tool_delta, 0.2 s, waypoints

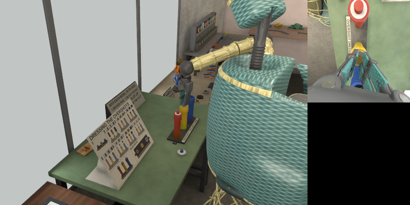R 197 858 1607, 0 100 1, -75 -1 66, 14. Base. Camera 1064, 0 47 88, 100 0 0

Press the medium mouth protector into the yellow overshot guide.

R500500500501500501515 B500500500
